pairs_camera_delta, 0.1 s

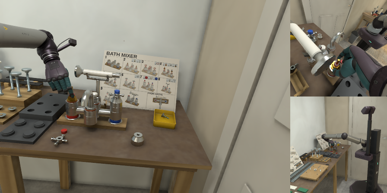R -296 -16 701, 22 85 47, 44 34 -83, 24, tips 15 18 124, 15 72 125, 6 43 74, -10 40 66, -21 39 59. Base. Camera 407, 12 -92 -36

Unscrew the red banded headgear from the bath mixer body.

position x=-2 y=+13 z=+5 rotation rx=-0.4 ry=+2.7 rz=+1.0 grip=-1 thumb thumb_x=+0 thumb_y=+2 thumb_z=+0 index index_x=+0 index_y=+2 index_z=+0 middle middle_x=+0 middle_y=+0 middle_z=+1 ring ring_x=+0 ring_y=+0 ring_z=+0 little little_x=+0 little_y=+0 little_z=+0
